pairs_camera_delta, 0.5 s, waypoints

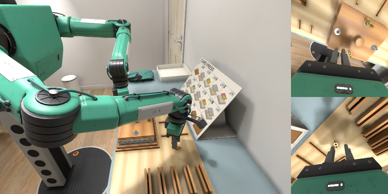R 127 190 632, 7 86 51, -45 48 -75, 32. L -102 51 764, 8 85 51, 27 48 -84, 12. Base. Camera 1360, -7 -86 -51

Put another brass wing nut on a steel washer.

R: position x=+8 y=-1 z=+13 rotation rx=+0.1 ry=+0.2 rz=-0.4 | L: position x=+26 y=-51 z=+122 rotation rx=-2.9 ry=-32.4 rz=-19.6 | base forward=+0 left=+0 turn_left=+0.0
